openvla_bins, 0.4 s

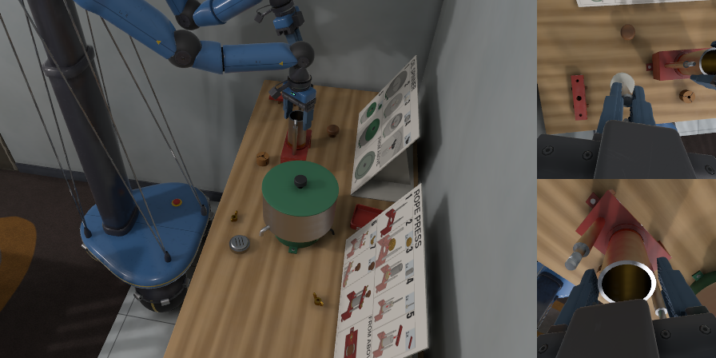R 90 -184 1468, 0 71 71, 69 51 -51, 70. L 94 -410 1506, 35 77 53, -43 64 -64, 13. Base. Camera 1083, 0 -70 -71

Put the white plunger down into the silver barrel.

125 101 95 128 128 129 156 122 135 116 128 130 130 0 128 128 128
